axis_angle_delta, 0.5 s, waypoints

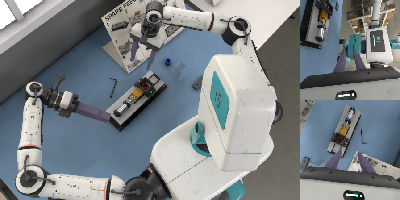R 515 -53 139, -10 27 -96, 87 49 4, 67. L 350 199 206, -67 -66 -34, -24 -24 94, 30. Base. Camera 0 277 1197, 30 -24 -92, -53 -85 4

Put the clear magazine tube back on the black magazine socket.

right position: -8.8 -16.0 1.4; rotation: 0.68 0.39 -0.62 22.8
left position: 0.0 0.0 0.1; rotation: 0.75 -0.07 -0.65 0.1
base: 0.0 0.0 0.0
